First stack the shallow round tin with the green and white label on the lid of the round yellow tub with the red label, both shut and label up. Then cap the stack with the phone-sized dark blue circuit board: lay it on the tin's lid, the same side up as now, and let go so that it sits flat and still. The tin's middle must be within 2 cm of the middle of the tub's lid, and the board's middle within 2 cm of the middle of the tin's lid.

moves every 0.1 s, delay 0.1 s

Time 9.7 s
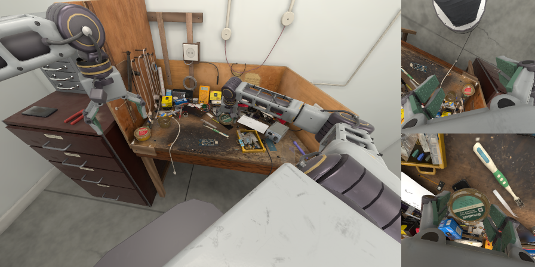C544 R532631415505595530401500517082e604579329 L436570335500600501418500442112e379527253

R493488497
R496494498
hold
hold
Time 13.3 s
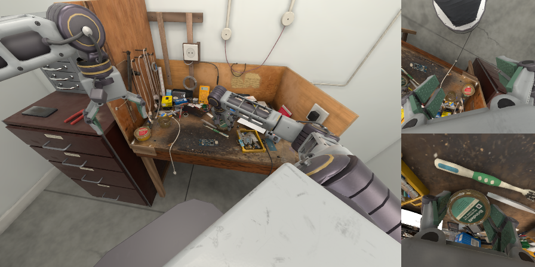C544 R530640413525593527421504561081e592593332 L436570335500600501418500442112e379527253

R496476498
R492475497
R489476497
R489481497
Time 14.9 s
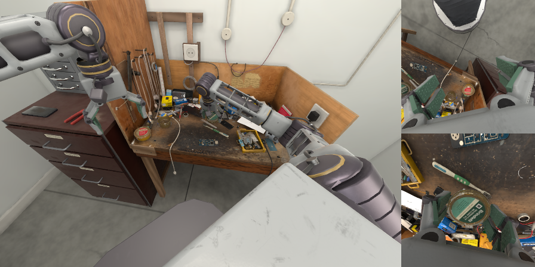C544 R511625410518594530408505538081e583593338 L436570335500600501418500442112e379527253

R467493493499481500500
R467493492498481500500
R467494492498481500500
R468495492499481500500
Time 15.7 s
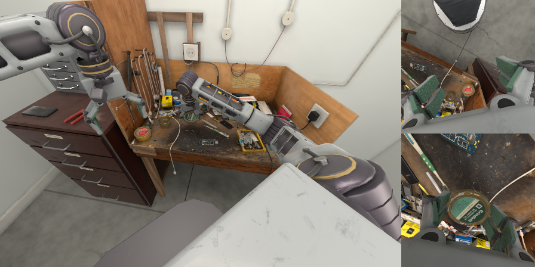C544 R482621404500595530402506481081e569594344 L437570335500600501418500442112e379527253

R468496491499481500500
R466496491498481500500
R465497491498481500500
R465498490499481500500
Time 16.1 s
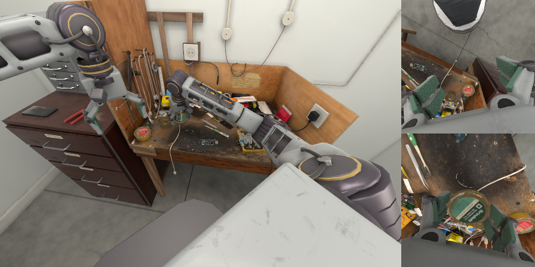C544 R467621401492596526412505453081e561595346 L437570335500600501418500442112e379527253

R465499489499481500500
R465500489498481500500
R467500490498482501500
R469501490499482501500
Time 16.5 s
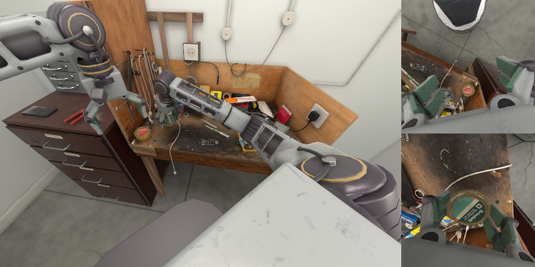C544 R452621397486597520429504430081e550595347 L437570335500600501418500442112e379527253

R471502491499481500500
R473502492499481500500e479494502
R475502493498482500500
R472504493499485500500
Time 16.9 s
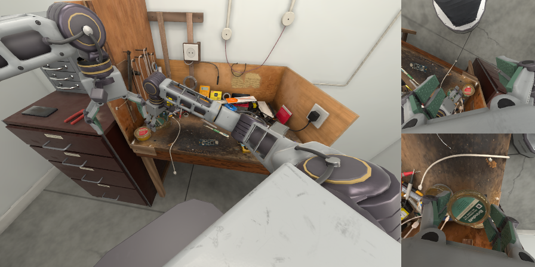C544 R439623394481597513452502412081e541593348 L437570335500600501418500442112e380527253

R468507493499488500500
R465510496500493501500
R465512499
R474510500
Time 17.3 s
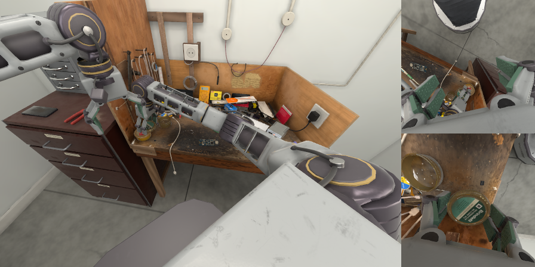C544 R425628393479598508466500406081e529592347 L437570335500600501418500442112e380527253

R485506500
R494502500
hold
hold
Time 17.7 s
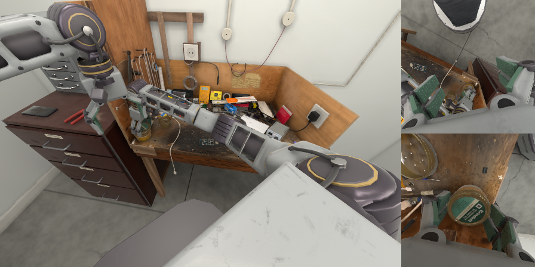C544 R419631393479597508466501406081e521591346 L437570335500600501418500442112e380527253

hold
hold
R500500498
R499502497499500499500
R499503497
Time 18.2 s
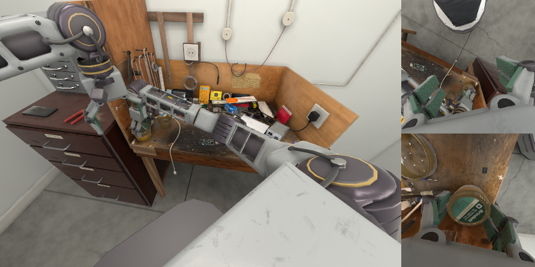C544 R419631393479597508466500406081e521591346 L437570335500600501418500442112e380527253

R500503498
R501504499
R501504499
R500503499
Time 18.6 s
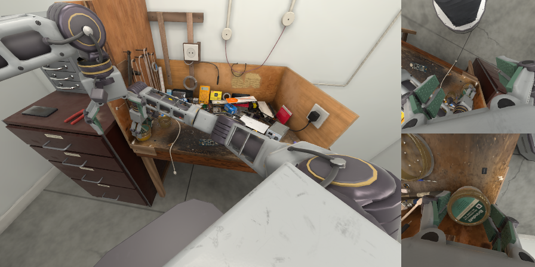C544 R419634393480598507466500406081e521592345 L437570335500600501418500442112e380527253

R500498499
hold
hold
hold
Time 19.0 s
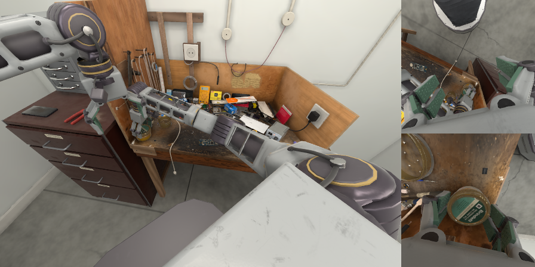C544 R419634393479598507466500406081e521592345 L437570335500600501418500442112e380527253

hold
hold
R500498498500500500515
hold
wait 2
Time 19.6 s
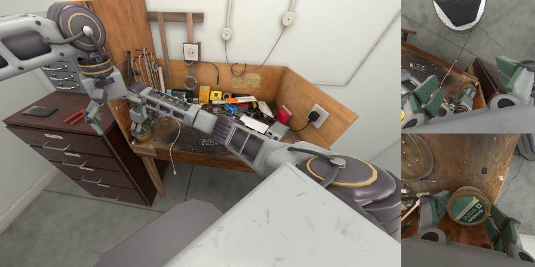C544 R419634393479598507466500406092e521592345 L437570335500600501418500442112e380527253

R501498499
R503492498
R507484497
R519477496
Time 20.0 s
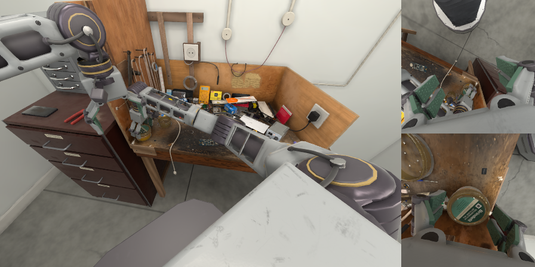C544 R419633392479598507466500406096e521592345 L437570335500600501418500442112e380527253

R533474494500499500492
R545481492500496500500
R551490492500493500491
R554497492500492499500
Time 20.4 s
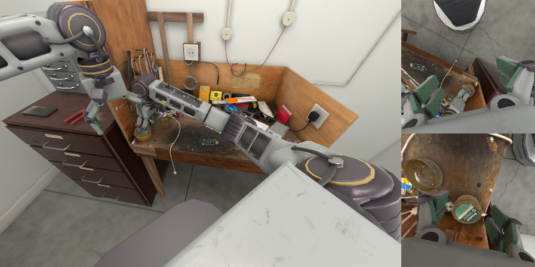C544 R432624390479597507468500405088e534593348 L437570335500600501418500442112e380527253

R554501492499493499495
R554502492499494499500
R555502492499494499495
R555502492499493499500
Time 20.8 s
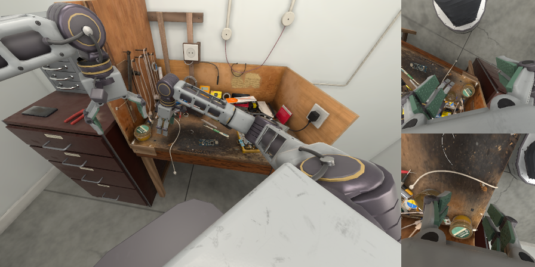C544 R455624387478597505478501402078e557595346 L437570335500600501418500442112e379527253

R554502492500493499495
R554502492500493499500e551483488
R554503492499493499494
R553506493499493499500
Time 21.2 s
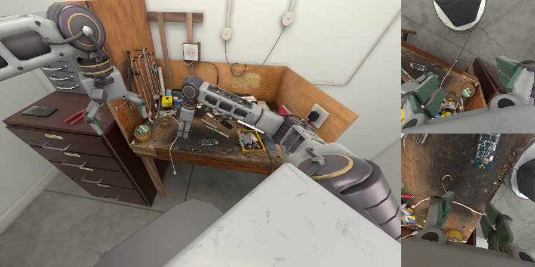C544 R479625384478598503488501401068e581590341 L437570335500600501418500442112e379527253

R551510493499493499500
R543516493500495499500
R534521495500497500500
R522519496
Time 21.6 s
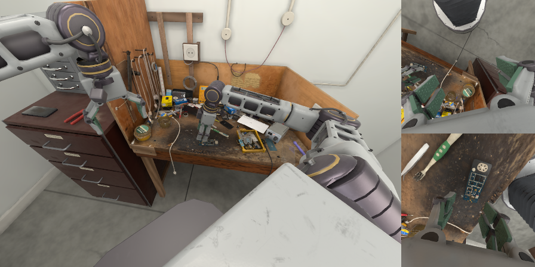C544 R500630381479598501498501400061e601577333 L436570335500600501418500442112e379527253

R512513498500499499500
R505506498
hold
R500498499500500500500
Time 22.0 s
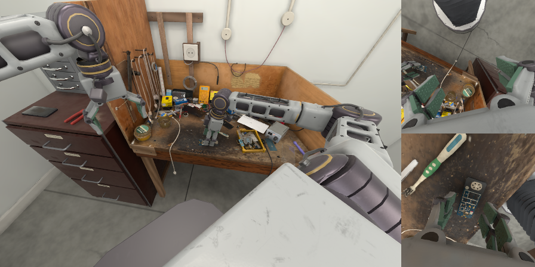C544 R507637380479598500500500400061e606572330 L436570336500600501418500442112e379527253

hold
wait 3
R499499499
hold
hold
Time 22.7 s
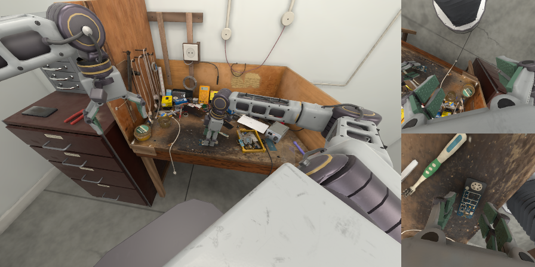C544 R506637380479598500500500400061e606572330 L436570336500600501418500442112e379527253

hold
R500499498
R499501498
R499503497
R499504497500501501500
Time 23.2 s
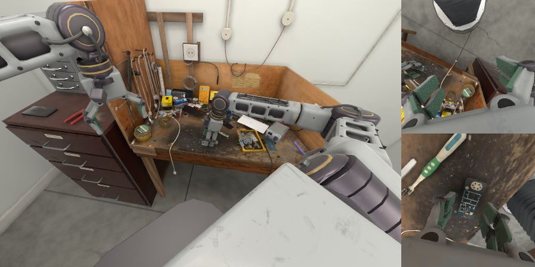C544 R506638380479598500500500400061e606573330 L436570336500600501418500442112e379527253

R498503497
R499503497500500500500
R499504498
R499504498
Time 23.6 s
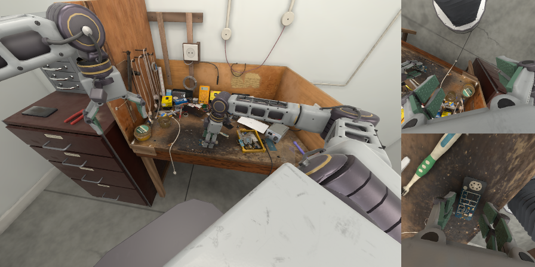C544 R506640379479598500499500400061e606573330 L436570336500600501418500442112e379527253

R500504498
R500504499
R500498499
hold
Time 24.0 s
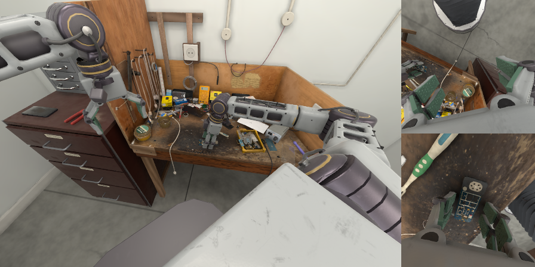C544 R505642380479598500499500400062e605575330 L436570336500600501418500442112e379527254

hold
hold
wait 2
R501497499
R501496499500500500474
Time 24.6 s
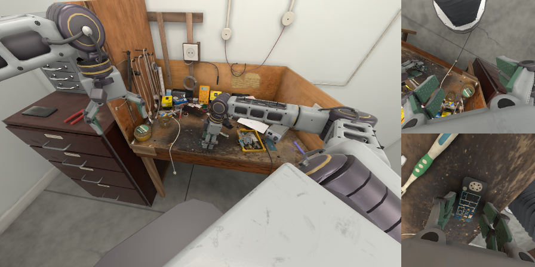C544 R505641379479598500499500400061e605574330 L436570336500600501418500442112e379527253

hold
hold
hold
R500497499
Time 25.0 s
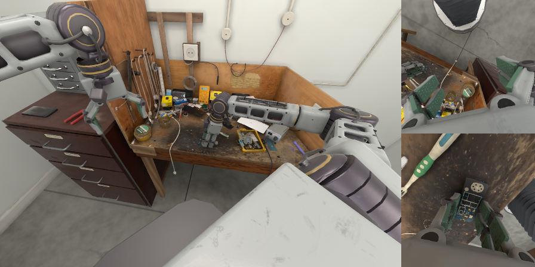C544 R506641379479598500499500400043e605574330 L436570336500600501418500442112e379527253

R500493498
R499487498500500500492
R497478499
R494471500
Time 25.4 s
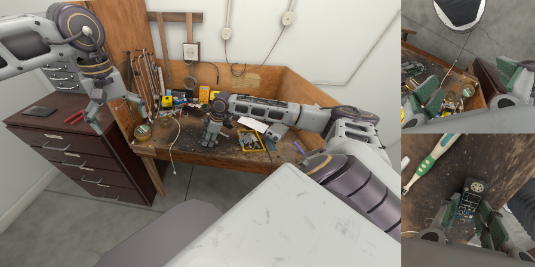C544 R505639379479598500499500400043e605573330 L436570336500600501418500442112e379527253

R491473501
R490481500
R494490499
hold
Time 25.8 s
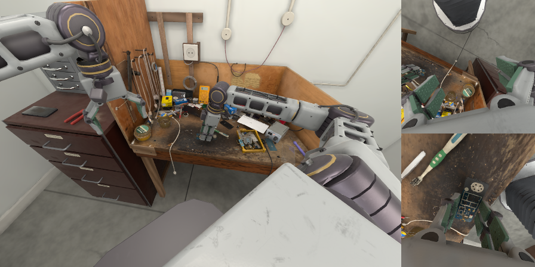C544 R502628380479598500499500400043e603575332 L436570336500600501418500442112e379527253

hold
R501498499
hold
hold
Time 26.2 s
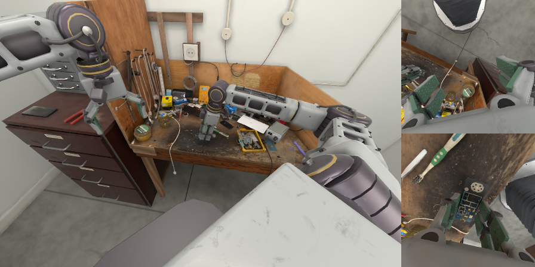C544 R502628380479598500499500400043e603575332 L436570336500600501418500442112e379527253

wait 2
R494496500
R484493501501501500500
R470489503501502500500
R459486505500503500500
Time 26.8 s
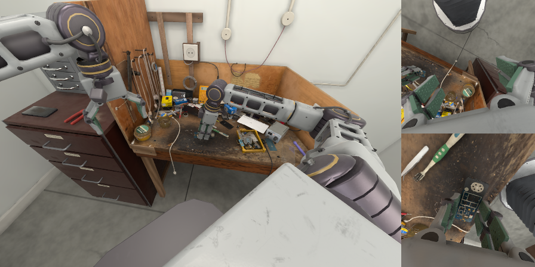C544 R498627380479598500499500400043e600578334 L436570336500600501418500442112e379527253

R452485506500503500500
R450486506501503500500
R449488506501504500500
R448490506501504500500
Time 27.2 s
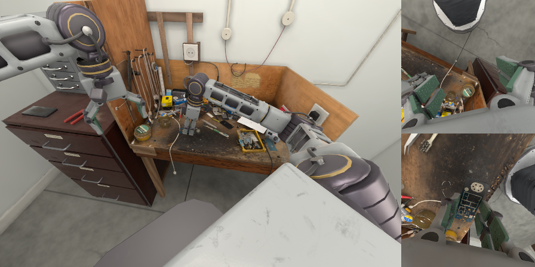C544 R479622383479598501494500400043e580590342 L436570336500600501418500442112e379527253

R448493506501504500500
R448496506501504500500
R448498506501504501500
R448500506501504501500
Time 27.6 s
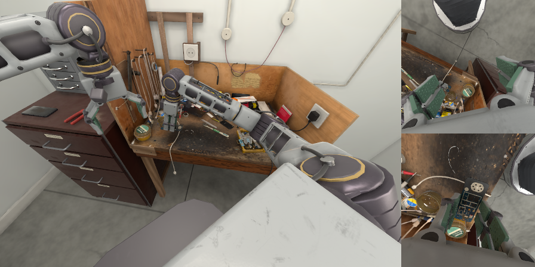C544 R456619387480598502488500401043e555593348 L437570335500600501418500442112e379527253

R448503506501503501500
R449505507501503501500
R455507506
R463509505
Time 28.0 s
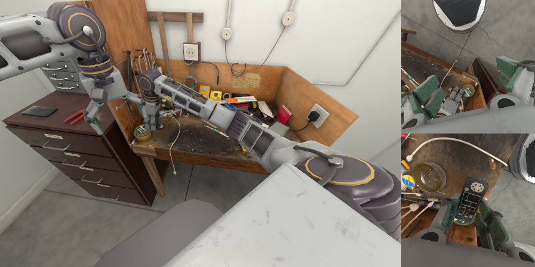C544 R433621390480598503484500401042e533591348 L437570335500600501418500442112e380527253

R475508504
R485505503
hold
R500500500
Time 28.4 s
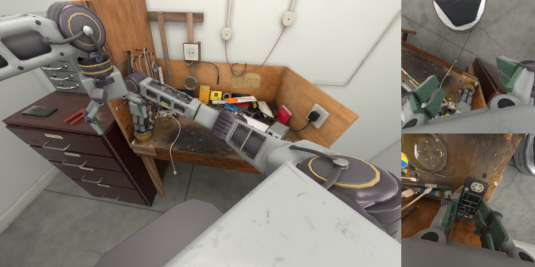C544 R421624392480598504483500401042e521588347 L437570335500600501418500442112e380527253

hold
hold
R500499499
R500501499
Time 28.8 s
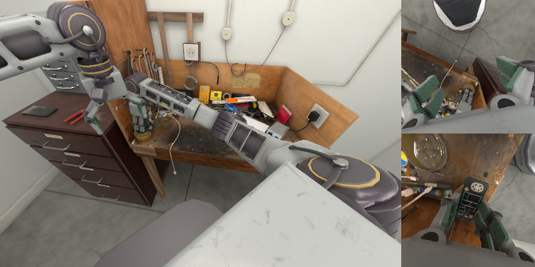C544 R420624392480598504483501401042e521589347 L437570335500600501418500442112e380527253

R500503499
R500504499
R500504499
R501504499
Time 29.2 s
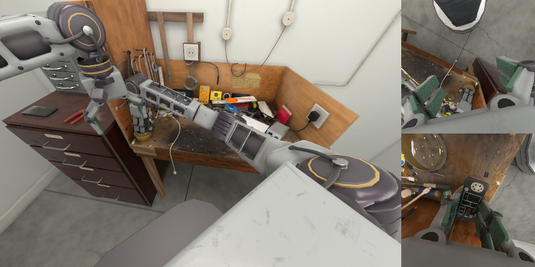C544 R420626393480598504483500401042e521589346 L437570335500600501418500442112e380527253

R501504499
R500503499
R500498499
hold
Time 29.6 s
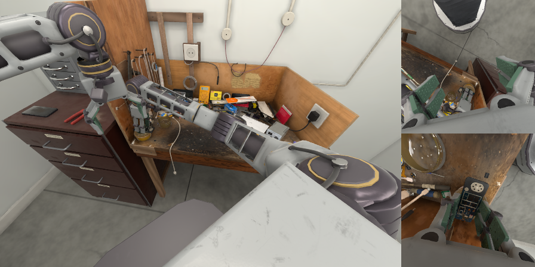C544 R420628393479598504483500401043e521590346 L437570335500600501418500442112e379527254

hold
hold
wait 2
R501498498500500500519
hold
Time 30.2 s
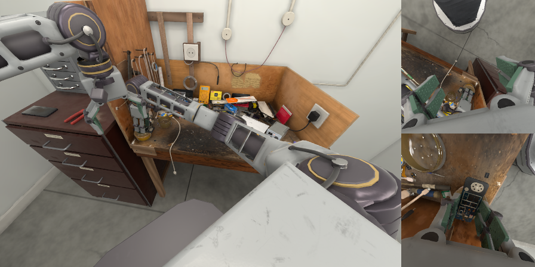C544 R420628393480598504483501401042e521590346 L437570335500600501418500442112e380527253

R500498499
hold
R500496499
R502490498
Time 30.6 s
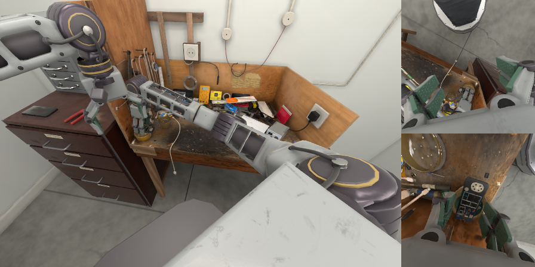C544 R420628393480598504483500401062e521590346 L437570335500600501418500442112e380527253

R507482497
R518474496
R529470495
R538471493
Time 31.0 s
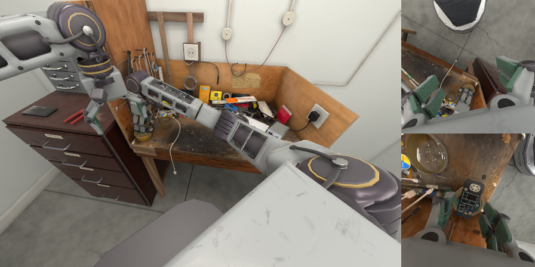C544 R424621392479598504483501401062e525589347 L437570335500600501418500442112e380527253

R542475492
R539480492
R533485493
R522489495
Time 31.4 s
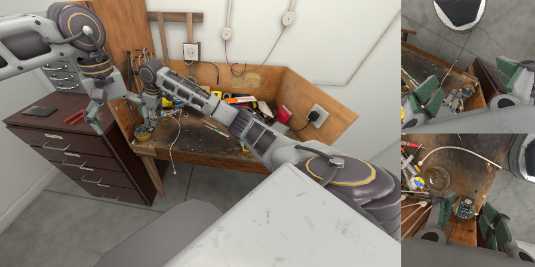C544 R440610389479598505483501401062e539590350 L437570335500600501418500442112e379527253

R513493496
hold
hold
hold
